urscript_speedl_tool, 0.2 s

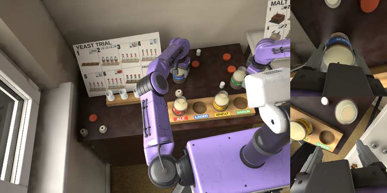R 372 1022 602, -1 100 0, 73 1 68, 86. L 56 1128 730, 0 100 0, 90 0 -44, 68. Base. Camera 1193, -10 88 47, 99 11 0

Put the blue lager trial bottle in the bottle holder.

speedl(in_tool([0.000, 0.000, 0.000, 0.00, 0.00, 0.00]), a=5) # right
rq_move(22) # right
speedl(in_tool([-0.001, 0.001, -0.058, 0.00, 0.00, 0.00]), a=5) # left
rq_move(98) # left
set_base([0.000, 0.000, 0.00])
